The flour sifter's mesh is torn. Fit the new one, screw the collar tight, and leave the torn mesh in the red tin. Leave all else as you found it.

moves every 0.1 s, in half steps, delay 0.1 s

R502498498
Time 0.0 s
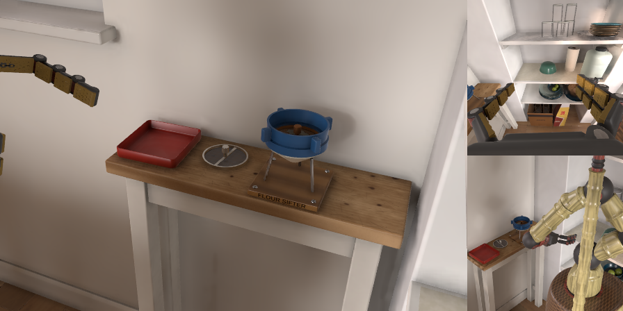C530 R459551358589531468467498406132e397452311

R513500509512502499500
R529506529532508497500
R549510552556514495500
R565514570574520493500e504506526
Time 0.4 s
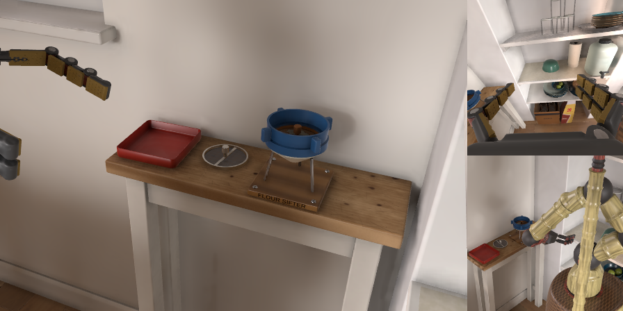C530 R463552362589534469463512408132e397452311

R574516579584524494500e508500537
R576518583586526496500e514498545
R574518583586530498500
R572518580586534498500e520506540
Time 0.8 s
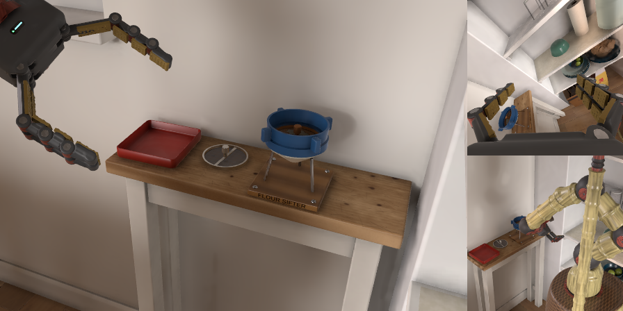C530 R478556378585547476450559437132e399453319

R568516578586536500500e524506542
R568518576585538502500e526506544
R565516574581542504500e532504543
R563516572579546507500
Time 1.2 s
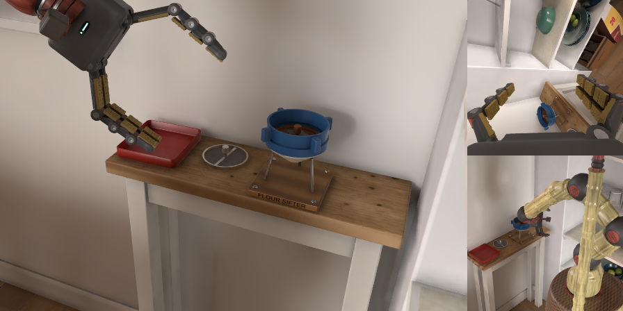C530 R491560394579559485440580495132e404455328

R561516571577548509500
R559518569577552511500
R554518565573556511500
R552518563572558513500
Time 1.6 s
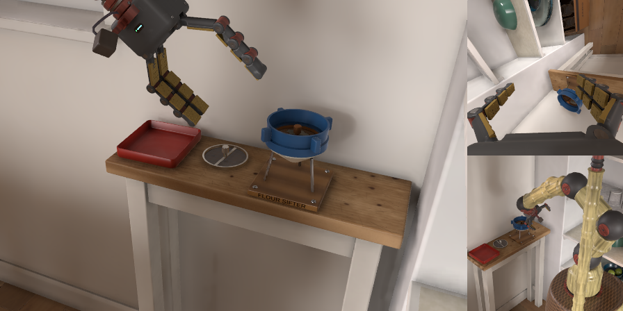C530 R504564409570570492444562555132e411458337

R550518562568560516500
R548516560564562516500
R546516558560566518500
R544516556558568521500
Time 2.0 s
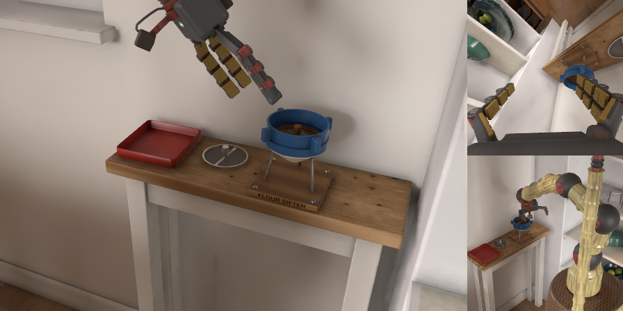C530 R514568421560580497473523594132e419463345

R539516553554570521500
R537516549550572521500
R533516547546574522500
R530516545542576524500
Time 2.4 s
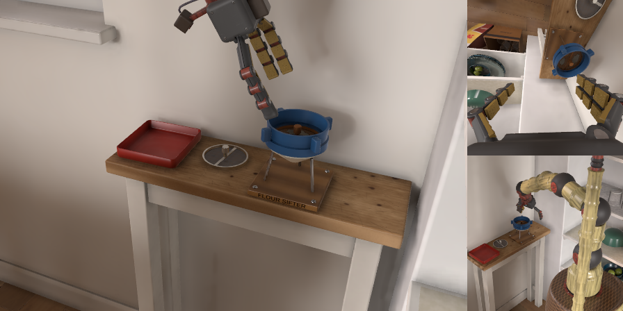C530 R522572432546589501523487596132e429469354

R526518542538578524500
R526516538535578525500
R521516534529578525500
R519514532525580526500
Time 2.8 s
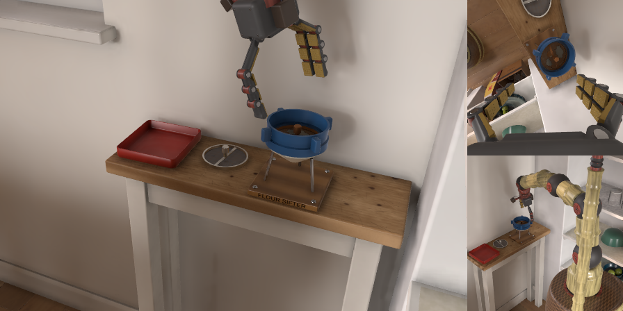C530 R528577441531595503573475564132e440475363

R517516531520582524500
R515514529514582525500
R510516525510580525500
R510514523506578524500
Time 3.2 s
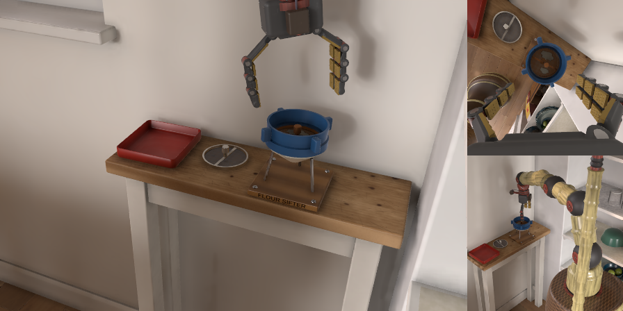C530 R532580448514599501599486510132e451483371

R508512517504566520500
R503506514501552514500
R501502506501532508500
Re515532513
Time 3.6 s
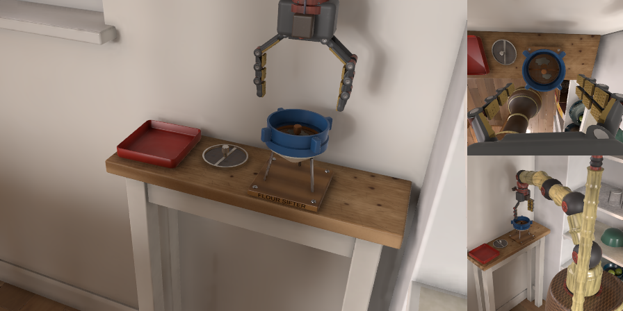C530 R534583452501600500594499466132e460492377

hold
hold
hold
R498498498500500500500
hold
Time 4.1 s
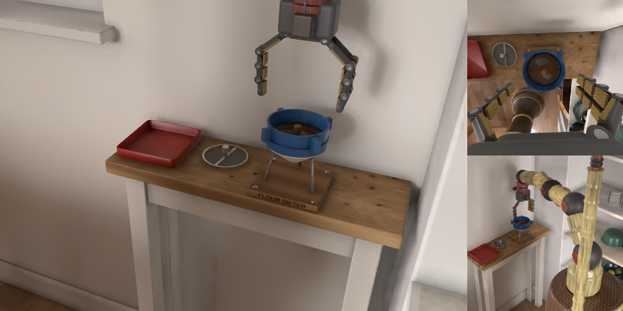C530 R534583451500600500593500464132e461493377

R498508502
R499526508
R501550514
R501564514500502500497
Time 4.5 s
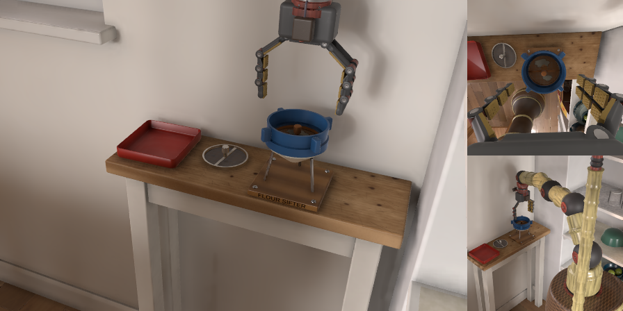C530 R534586452500600500593500464132e462495378

R501560510
R498546502502500500500
R496524498
R496508496
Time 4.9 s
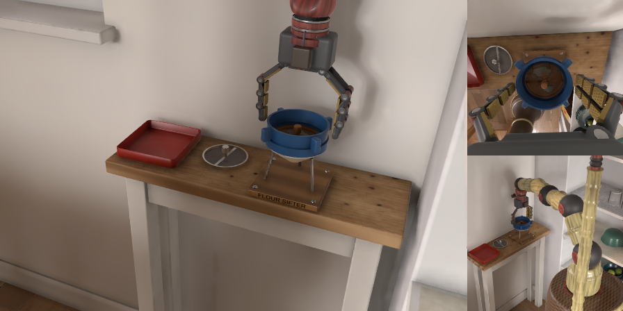C530 R535599455499600499593500463129e464503381

hold
R498496498500500500471
Re502524504
hold
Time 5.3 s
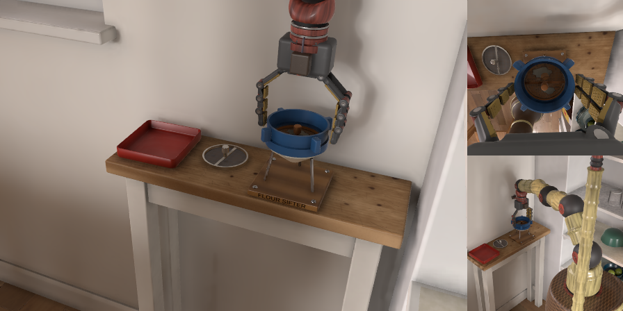C530 R535600455499600500593500463126e464504381

hold
hold
hold
hold
